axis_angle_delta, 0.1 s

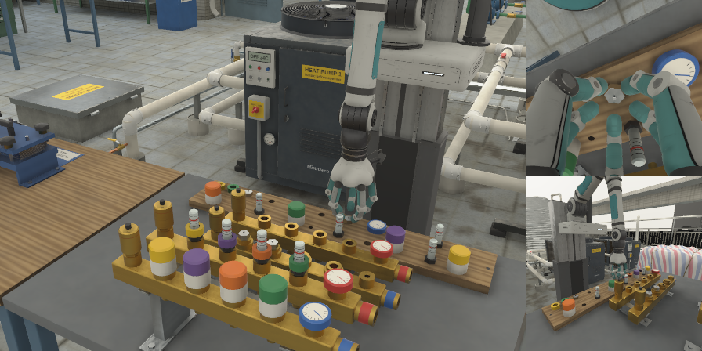R 452 37 50, 0 0 -100, 98 21 0, 35, tips 0 -25 146, 24 -8 147, 15 20 147, -15 21 146, -24 -8 146. Base. Camera 1520 390 712, -78 -43 -45, -49 87 0

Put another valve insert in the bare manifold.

position: 0.1 0.0 -1.4; rotation: 0.15 -0.99 0.07 0.1; thumb: 0.0 0.0 0.0; index: 0.1 0.0 0.0; middle: 0.1 0.1 0.0; ring: 0.0 0.0 0.0; little: 0.0 0.0 0.0
base: 0.0 0.0 0.0
